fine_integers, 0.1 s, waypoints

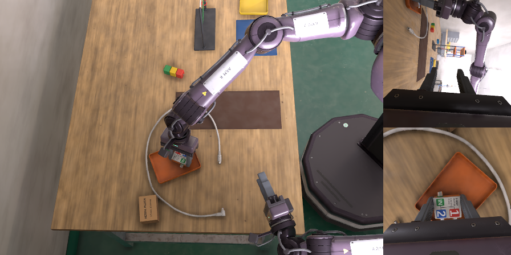R 697 -332 782, 22 13 -97, 49 -87 0, 54. L 562 -91 901, -29 -96 0, -1 0 100, 42. Camera 846 140 2024, -18 -39 -90, -80 59 -10
69710,-33240,78200,-29463,-7783,-3803,5406,56152,-9050,90100,15608,-2382,-2307,4206

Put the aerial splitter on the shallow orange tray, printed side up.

69685,-33284,78059,-29472,-7775,-3827,4425,56116,-9033,90201,15546,-2357,-2345,4206
